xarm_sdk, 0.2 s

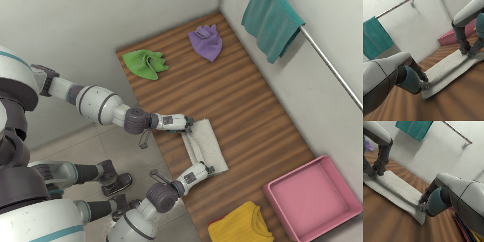R 501 -153 46, 47 4 -88, 88 6 47, 0, tips 21 44 153, 30 64 155, 5 63 155. L 515 39 47, 45 -14 -88, -85 25 -47, 0, tips 22 -46 154, 31 -66 156, 4 -62 154. Base. Camera 346 -262 1148, 14 30 -94, 90 -43 0
right.set_servo_cartesian([501.4, -153.2, 45.9, 152.1, -0.2, 94.0])
right.set_gripper_position(0)
right.move_thumb(20.6, 44.2, 153.5)
right.move_index(30.1, 63.7, 155.2)
right.move_middle(4.9, 63.4, 155.2)
left.set_servo_cartesian([515.4, 39.4, 46.5, -152.2, -0.3, -106.3])
left.set_gripper_position(0)
left.move_thumb(22.3, -45.8, 154.1)
left.move_index(31.0, -66.1, 156.0)
left.move_middle(4.2, -62.2, 154.2)
base.move(0.0, 0.0, 0.0)

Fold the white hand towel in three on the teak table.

right.set_servo_cartesian([501.1, -153.2, 45.2, 153.0, -0.2, 94.0])
right.set_gripper_position(4)
right.move_thumb(24.8, 73.6, 142.0)
right.move_index(28.6, 44.2, 146.7)
right.move_middle(6.2, 54.5, 150.0)
left.set_servo_cartesian([514.7, 39.8, 45.9, -153.2, -0.2, -106.3])
left.move_thumb(24.7, -76.3, 141.2)
left.move_index(28.5, -43.2, 146.0)
left.move_middle(6.3, -55.2, 149.4)
base.move(0.0, 0.1, 0.0)
